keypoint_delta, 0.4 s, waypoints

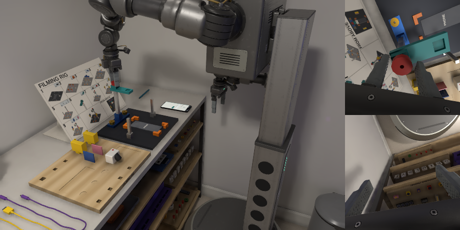R 234 677 1334, 0 100 0, -51 0 -86, 110. L -278 478 1207, 0 100 0, 51 0 -86, 46. Base. Camera 703, -1 48 88, 100 2 0

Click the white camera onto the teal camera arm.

R500500500 L500460497501500501499501500 B500500500
